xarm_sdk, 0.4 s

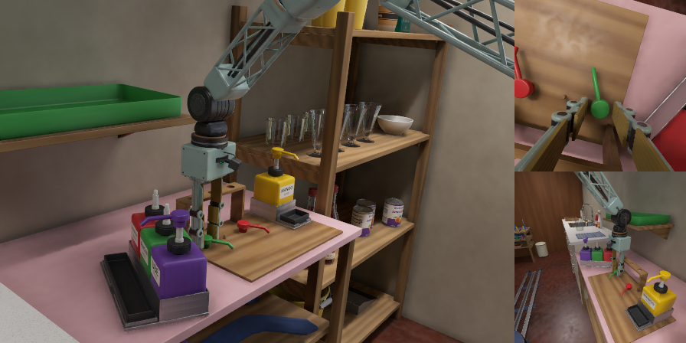R 976 -41 44, 0 0 -100, -12 99 0, 50. Base. Camera 158 827 580, 58 -76 -29, -78 -62 7
arm.set_servo_cartesian([976.3, -40.5, 44.1, 180.0, -0.2, -173.3])
arm.set_gripper_position(243)
base.move(0.0, 0.0, 0.0)

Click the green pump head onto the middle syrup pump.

arm.set_servo_cartesian([976.2, -40.5, 43.9, 180.0, -0.2, -173.3])
arm.set_gripper_position(0)
base.move(0.1, 0.1, 0.0)
